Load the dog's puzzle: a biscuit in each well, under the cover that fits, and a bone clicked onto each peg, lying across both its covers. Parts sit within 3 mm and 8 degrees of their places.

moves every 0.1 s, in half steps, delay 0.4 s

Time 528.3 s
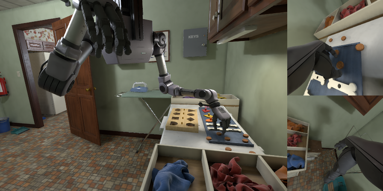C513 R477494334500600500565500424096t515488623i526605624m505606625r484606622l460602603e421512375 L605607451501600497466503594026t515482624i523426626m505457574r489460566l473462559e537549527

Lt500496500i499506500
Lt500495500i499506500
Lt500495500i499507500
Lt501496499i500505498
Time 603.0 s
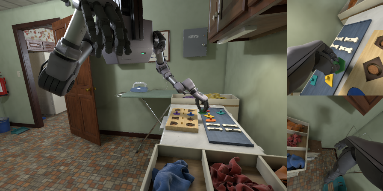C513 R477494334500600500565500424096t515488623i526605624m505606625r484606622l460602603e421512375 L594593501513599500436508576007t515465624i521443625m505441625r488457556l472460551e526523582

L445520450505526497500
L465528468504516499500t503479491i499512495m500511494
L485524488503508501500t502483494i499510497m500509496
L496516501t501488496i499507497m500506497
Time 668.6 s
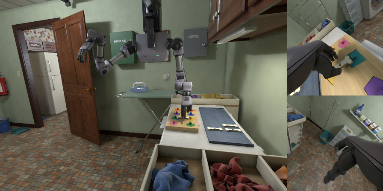C513 R397494523500600500475500403096t515488623i526605624m505606625r484606622l460602603e398512593 L567598501497600498532503595034t515478624i523429626m505429625r489460563l473461555e588549605

L590500415501496497500
L588510416501494497500
L579524424
L554534450501498497500
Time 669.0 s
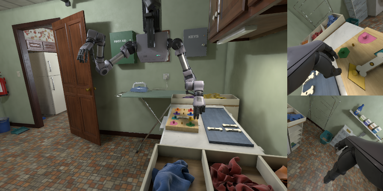C513 R397494523500600500475500403096t515488623i526605624m505606625r484606622l460602603e398512593 L587596483499600499529501596033t515477625i523429626m505429625r489460566l473462559e605544586

L528540474
L509534492
L502520499
hold
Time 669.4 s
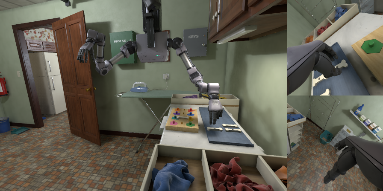C513 R397494523500600500475500403096t515488623i526605624m505606625r484606622l460602603e398512593 L603600467500600500526500596033t515477625i523429626m505429625r489460566l473462560e609540570

L498504501
hold
hold
hold
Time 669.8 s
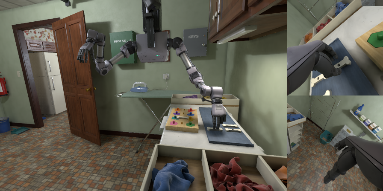C513 R397494523500600500475500403096t515488623i526605624m505606625r484606622l460602603e398512593 L605605466500600500526500596033t515477625i523429626m505429625r489460566l473462560e607540568

hold
L500506500
L500514500501502502500
L500518500
L499516498
L500514500
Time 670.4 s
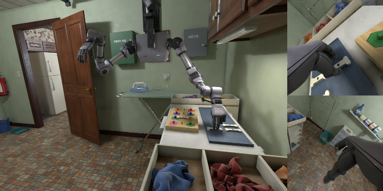C513 R397494523500600500475500403096t515488623i526605624m505606625r484606622l460602603e398512593 L605606466501600500526500596033t515477625i523429626m505429625r489460566l473462560e606540568

L500508500
hold
hold
L501498502t500498500i500503500m500502500
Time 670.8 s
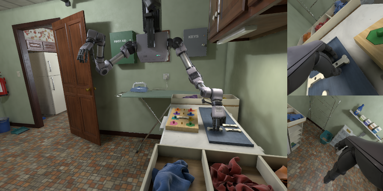C513 R397494523500600500475500403096t515488623i526605624m505606625r484606622l460602603e398512593 L604609466500600501527499596033t515477625i523429626m505429625r489460566l473462560e605540566

L501494502t500494500i499506500m500505500
Li499507500
Lt500495500i499507500m500505500
Lt500495500i499507500m500505500
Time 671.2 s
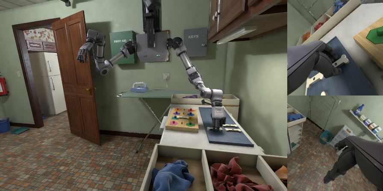C513 R397494523500600500475500403096t515488623i526605624m505606625r484606622l460602603e398512593 L604609466500600501527500596032t515477625i523429626m505429625r489460566l473462560e605540566

Lt500496500i499507500m500505500
Lt500495500m500505500
Lt500500499i500502499m500505500
Lt500498499i500503499m500503500
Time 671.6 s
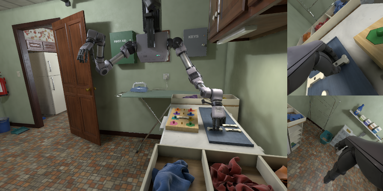C513 R397494523500600500475500403096t515488623i526605624m505606625r484606622l460602603e398512593 L604609466500600501527499596018t515470625i522438626m505436625r489460566l473462560e605540566

L500498500t501482494i499512496m500506497r500500499l500500499
L500482500t504466486i498519493m500512493r500500497l500500497
L494464502t506457479i498524490m500517490
L472448509498502501500r500500497
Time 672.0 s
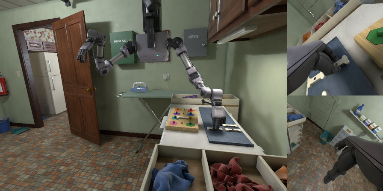C513 R397494523500600500475500403096t515488623i526605624m505606625r484606622l460602603e398512593 L604609466500600501527499596015t515471625i522440626m505440626r489460566l473462560e605540566

L443442519i498524489r500500497l500500498
L416458529500504500500m500518490l500500498
L397480532498504501500t507460479r500500497l500500498
L389494535498504501500t507461480i498523489m500517491r500499497l500500498
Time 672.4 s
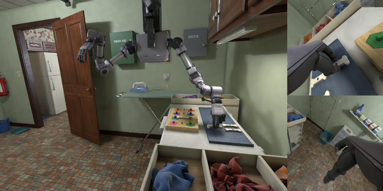C513 R397494523500600500475500403096t515488623i526605624m505606625r484606622l460602603e398512593 L602601466500600500528500596011t514468624i521442626m505441625r489460563l473462557e607540569

L389500535498504501500t506463482i498522490m500516492l500499498
L392500533498504501500r500499497l500499498
L401502532500504500500t506464483m500515492l500499498
L421502526500504500500t506465484i498521491r500499498l500499498
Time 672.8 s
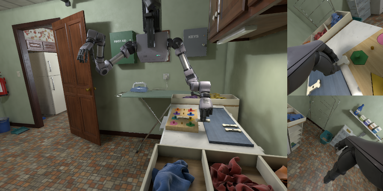C513 R397494523500600500475500403096t515488623i526605624m505606625r484606622l460602603e398512593 L580595474500600499530501595011t514468624i521442626m505441625r489459559l473462554e596546578

L446502516
L475506509500502500500
L492508503
L500506500t506466484m500514492r500499500l500499499
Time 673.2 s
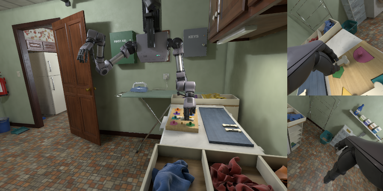C513 R397494523500600500475500403096t515488623i526605624m505606625r484606622l460602603e398512593 L559596480499600498533502594011t514468624i521442626m505441625r488458557l472461552e576551584

hold
hold
Lt507465484m500515493
Lt507464483i498522490m500516492
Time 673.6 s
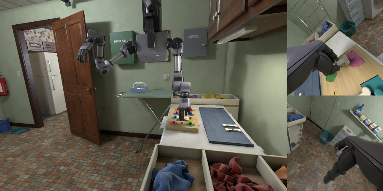C513 R397494523500600500475500403096t515488623i526605624m505606625r484606622l460602603e398512593 L556597482500600498534502594012t514468624i521442626m505441625r488458556l472460551e573551585

hold
hold
L499504498501492504500
L499510498500484507500
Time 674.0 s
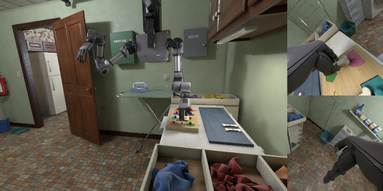C513 R397494523500600500475500403096t515488623i526605624m505606625r484606622l460602603e398512593 L556597482499600498534502594012t515468624i521441626m505441625r488457556l472460550e573551585

L500514500499486506500
L500514500499492503500
L500516500
L499516498t506465483m500514492
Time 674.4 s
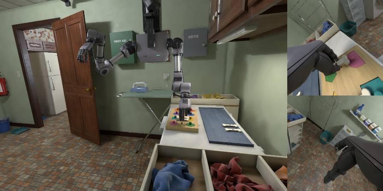C513 R397494523500600500475500403096t515488623i526605624m505606625r484606622l460602603e398512593 L556598481497600498528503596011t515468624i521441626m505441625r488457556l472460550e573551586

L500514500
L500508500
L500504500t506464483m500515493
Lt506463482i498523490m500515492
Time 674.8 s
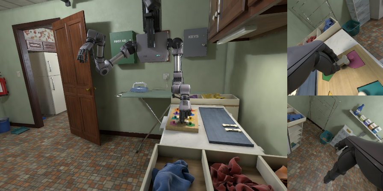C513 R397494523500600500475500403096t515488623i526605624m505606625r484606622l460602603e398512593 L556601481496600497524504597011t515468624i521441626m505441625r488457556l472460550e572551586

hold
hold
L501510504500504500500
L501520509500506500500t506464483m500515492
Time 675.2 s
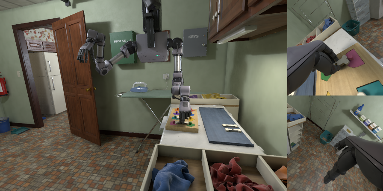C513 R397494523500600500475500403096t515488623i526605624m505606625r484606622l460602603e398512593 L556603481496600497524504597011t515468624i521441626m505441625r488457556l472460550e572551586

L502528513500504500500
L504536517
L502538518t505463482i498522490m500515492
L502538518t505461480i498523489m500516491
